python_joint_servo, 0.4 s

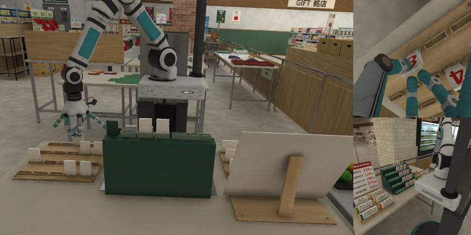R joints 51 31 119 1 30 -52, 342 -349 68, 0 1 -100, 100 0 0, 18, tips 0 -17 146, 113 -36 129, 10 14 147, -10 14 147, -113 -37 129. Torso joints 714. Base. Camera 1388 75 531, -94 1 -34, -1 100 4
arm.servo_j([0.896, 0.545, 2.081, 0.011, 0.522, -0.910])
arm.gripper.move(0.018)
arm.move_thumb(0.000, -0.017, 0.146)
arm.move_index(0.113, -0.036, 0.129)
arm.move_middle(0.010, 0.014, 0.147)
arm.move_ring(-0.010, 0.014, 0.147)
arm.move_little(-0.113, -0.037, 0.129)
torso.move(0.714)
base.move(0.000, 0.000, 0.000)

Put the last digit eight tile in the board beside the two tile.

arm.servo_j([0.896, 0.599, 2.074, 0.003, 0.471, -0.903])
arm.gripper.move(0.019)
arm.move_index(0.112, -0.037, 0.129)
arm.move_ring(-0.011, 0.015, 0.147)
arm.move_little(-0.112, -0.036, 0.129)
